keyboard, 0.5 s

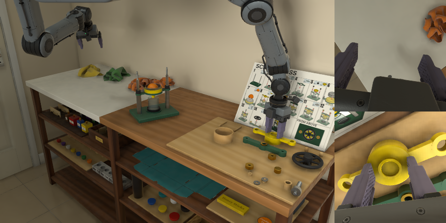R 433 596 1129, 0 100 0, 52 0 -86, 49. L -414 328 1654, -2 83 56, 100 -2 7, 94. Base. Camera 648, -1 40 92, 100 2 0

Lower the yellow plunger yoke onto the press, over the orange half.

R> d1 x49
